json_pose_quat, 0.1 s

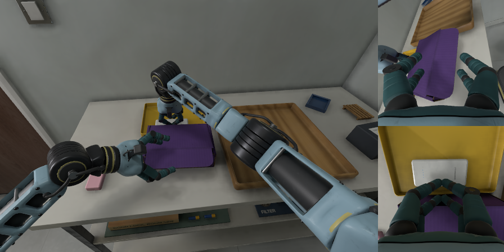R 657 -103 69, 26 -6 -97, -22 -98 0, 0, tips 19 -5 130, 19 8 130, -19 7 130, -19 -6 130. L 447 -43 128, 25 -83 -49, -87 4 -50, 69, tips 19 43 131, 19 -43 131, -19 -43 131, -19 42 131. Base. Head -16 42. Camera 134 -23 520, 71 -20 -68, -28 -96 0
{"right": {"position": [0.657, -0.103, 0.069], "rotation": [0.014, 0.985, -0.110, 0.131], "gripper": 0.000, "thumb": [0.019, -0.005, 0.130], "index": [0.019, 0.008, 0.130], "middle": [-0.019, 0.007, 0.130], "ring": [-0.019, -0.006, 0.130]}, "left": {"position": [0.447, -0.043, 0.128], "rotation": [0.166, 0.504, -0.702, 0.475], "gripper": 0.069, "thumb": [0.019, 0.043, 0.131], "index": [0.019, -0.043, 0.131], "middle": [-0.019, -0.043, 0.131], "ring": [-0.019, 0.042, 0.131]}, "base": [0.000, 0.000, 0.000], "head": [-0.281, 0.741]}

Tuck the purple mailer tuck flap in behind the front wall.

{"right": {"rotation": [0.014, 0.985, -0.110, 0.132], "gripper": 0.001, "thumb": [0.019, -0.003, 0.129], "index": [0.019, 0.004, 0.129], "middle": [-0.019, 0.004, 0.129], "ring": [-0.019, -0.004, 0.129]}, "left": {"position": [0.453, -0.045, 0.126], "ring": [-0.019, 0.043, 0.131]}, "head": [-0.280, 0.741]}
